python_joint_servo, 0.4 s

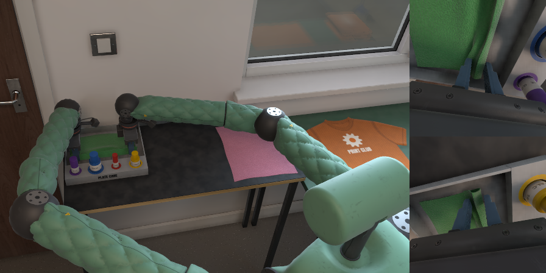R joints 87 1 -87 60 -95 90 -17, 913 194 27, 0 0 -100, -97 25 0, 24. L joints 100 41 -111 71 102 -79 -78, 963 387 28, 0 0 -100, -97 25 0, 24. Torso joints 521. Base. Camera -204 567 1188, 62 -39 -68, -48 -88 7
right.servo_j([1.515, 0.023, -1.519, 1.052, -1.654, 1.578, -0.290])
right.gripper.move(0.024)
left.servo_j([1.753, 0.718, -1.944, 1.231, 1.782, -1.373, -1.361])
left.gripper.move(0.024)
torso.move(0.521)
base.move(0.000, 0.000, 0.000)

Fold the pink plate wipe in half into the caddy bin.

right.servo_j([1.552, 0.035, -1.499, 1.097, -1.630, 1.619, -0.257])
right.gripper.move(0.032)
left.servo_j([1.808, 0.745, -1.946, 1.278, 1.796, -1.414, -1.337])
left.gripper.move(0.033)
base.move(0.000, 0.000, 0.001)
